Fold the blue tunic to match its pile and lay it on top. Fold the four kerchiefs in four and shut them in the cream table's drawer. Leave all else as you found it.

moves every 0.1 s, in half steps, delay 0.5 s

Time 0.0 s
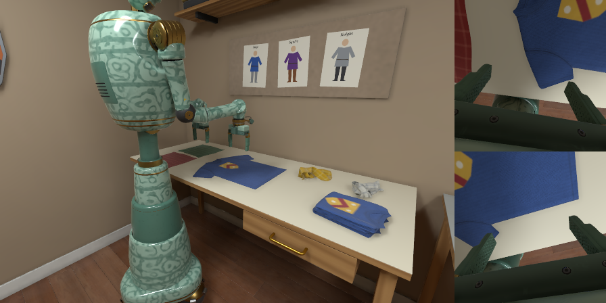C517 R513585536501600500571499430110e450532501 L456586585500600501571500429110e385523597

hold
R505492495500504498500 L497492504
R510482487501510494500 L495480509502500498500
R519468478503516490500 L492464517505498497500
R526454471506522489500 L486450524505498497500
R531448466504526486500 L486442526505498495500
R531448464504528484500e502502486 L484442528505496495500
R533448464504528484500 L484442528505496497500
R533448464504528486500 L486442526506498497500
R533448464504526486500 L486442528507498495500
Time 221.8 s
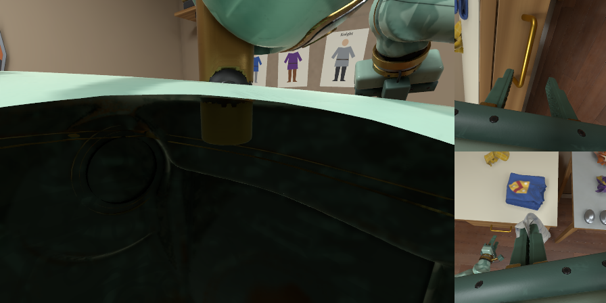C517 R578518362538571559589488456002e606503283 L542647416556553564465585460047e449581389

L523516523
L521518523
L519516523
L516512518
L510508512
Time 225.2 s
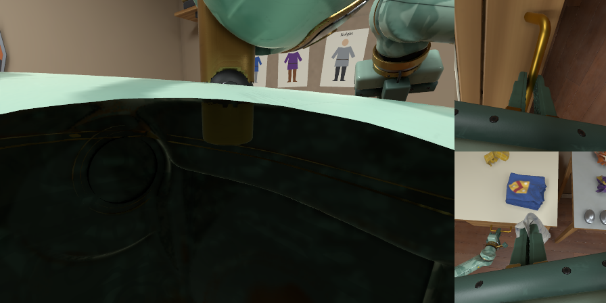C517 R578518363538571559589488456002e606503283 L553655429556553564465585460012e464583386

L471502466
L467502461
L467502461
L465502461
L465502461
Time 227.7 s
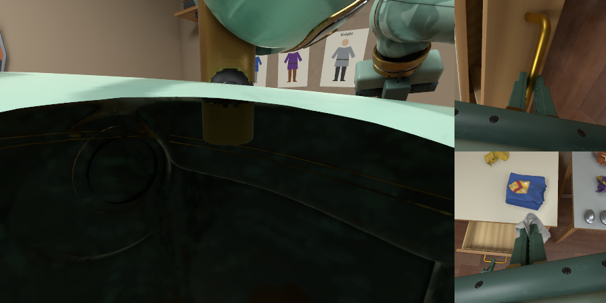C517 R578518362538571559589488456002e606503283 L519655389556552564466585460012e429590376

L482504481
L486504484
L488504488
hold
hold
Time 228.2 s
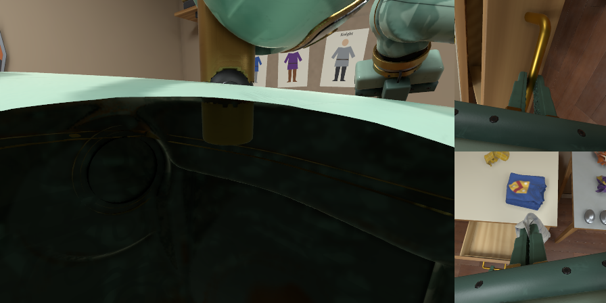C517 R578518362538571559589488456002e606503283 L513655382556552564466585460012e425590373

hold
L498498500500500500500
hold
hold
hold
L500500500
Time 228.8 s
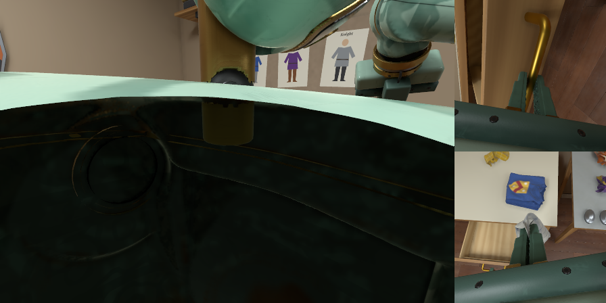C517 R578518362538571559589488456002e606503283 L512655381556552564466585460012e424590373

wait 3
L500500500500500500510
L500500500500500500506
L500498500
hold
L500498500500500500518
hold
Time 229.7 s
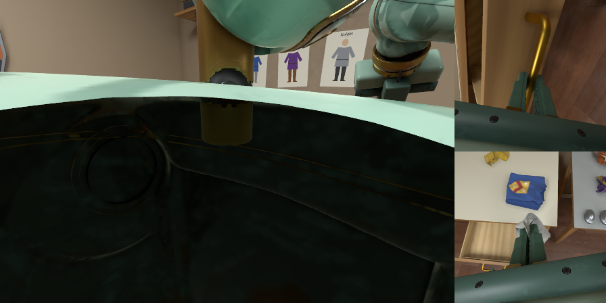C517 R578518362538571559589488456002e606503283 L512655381556552564466585460022e424590373

hold
hold
hold
hold
L484492484497502504500
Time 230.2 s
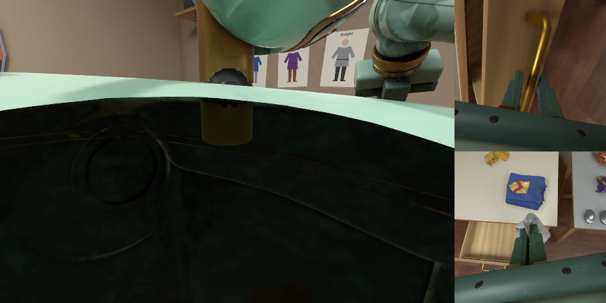C517 R578518362538571559589488456002e606503283 L512655381556552564466585460036e424590373

L472484470493502507506
L468476467488500510500
L473470474482496512505
L484470488478492511500
L490472499474490511504
L494472503472488512500
L495472505472488512504
